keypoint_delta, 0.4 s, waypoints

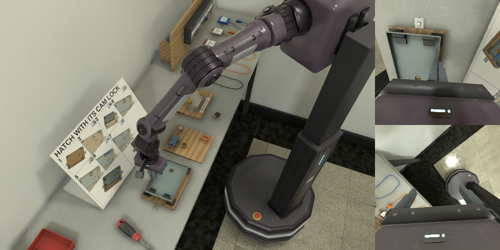R 601 987 1489, 0 100 0, 60 0 -80, 110. L -127 1112 655, 2 100 0, -92 2 38, 2. Base. Camera 2025, 0 78 63, 100 -1 0

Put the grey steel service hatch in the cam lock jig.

R500500500501500500501500500 L500499502506500497498500501 B500500500
